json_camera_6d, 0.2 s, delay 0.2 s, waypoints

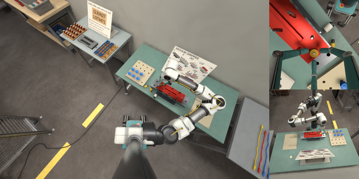R 268 -57 915, 0 36 93, -96 -27 11, 36, tips 0 -25 199, 21 12 200, -21 12 200. Base. Camera 956, 0 -36 -93
{"arm": {"position": [0.268, -0.057, 0.915], "rotation": [-0.289, 0.892, -0.347, -0.957, -0.269, 0.106], "gripper": 0.036, "thumb": [0.000, -0.025, 0.199], "index": [0.021, 0.012, 0.200], "middle": [-0.021, 0.012, 0.200]}, "base": [0.000, 0.000, 0.000]}

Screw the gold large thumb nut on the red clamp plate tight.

{"arm": {"position": [0.268, -0.056, 0.918], "rotation": [-0.264, 0.898, -0.351, -0.964, -0.245, 0.098], "gripper": 0.037, "thumb": [0.000, -0.025, 0.199], "index": [0.021, 0.012, 0.199], "middle": [-0.022, 0.013, 0.199]}, "base": [0.000, 0.000, 0.001]}
